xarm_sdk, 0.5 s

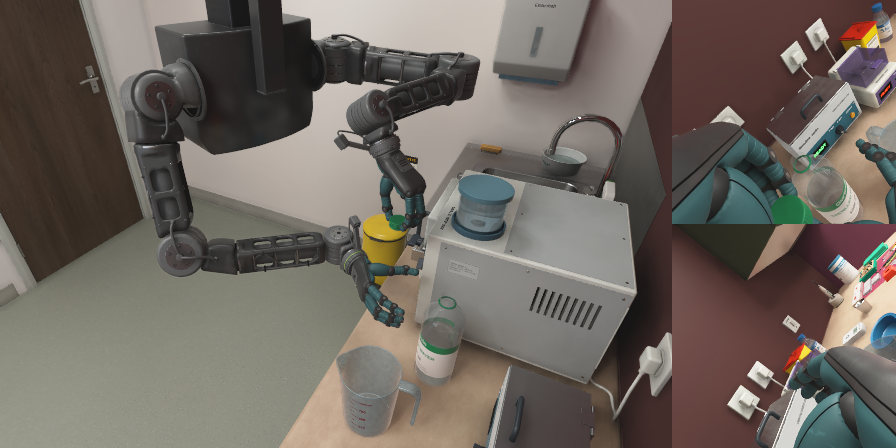R 550 -2 225, 90 44 -5, 44 -90 0, 96, tips 15 -20 119, 21 114 120, 4 114 121, -13 115 117. L 471 41 347, 0 0 -100, -100 -3 0, 27, tips 16 -27 124, 24 -69 125, 6 -69 125, -10 -42 56. Base. Camera 923 -544 826, -61 56 -56, 67 74 1
right.set_servo_cartesian([550.4, -1.7, 225.4, 175.6, -87.4, 30.6])
right.set_gripper_position(850)
right.move_thumb(15.4, -19.8, 118.6)
right.move_index(20.9, 113.8, 119.8)
right.move_middle(3.9, 114.3, 120.8)
right.move_ring(-12.6, 114.8, 117.0)
left.set_servo_cartesian([471.2, 40.8, 347.3, 180.0, 0.1, -88.2])
left.set_gripper_position(240)
left.move_thumb(15.6, -27.0, 123.9)
left.move_index(24.2, -69.3, 125.1)
left.move_middle(6.4, -68.8, 124.6)
left.move_ring(-10.0, -42.4, 56.1)
base.move(0.0, 0.0, 0.0)

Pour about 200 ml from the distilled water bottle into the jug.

right.set_servo_cartesian([569.2, 8.3, 203.4, 172.4, -87.5, 33.8])
right.move_thumb(15.4, -20.2, 119.0)
right.move_index(20.9, 113.9, 119.7)
right.move_middle(3.9, 114.1, 120.8)
right.move_ring(-12.6, 114.6, 117.0)
left.set_servo_cartesian([471.3, 40.5, 347.2, 179.9, 0.1, -88.2])
left.set_gripper_position(108)
left.move_thumb(18.4, -56.4, 113.0)
left.move_index(22.0, -54.3, 121.1)
left.move_middle(6.0, -54.8, 119.5)
left.move_ring(-10.0, -42.4, 56.0)
base.move(0.0, -0.1, 0.0)
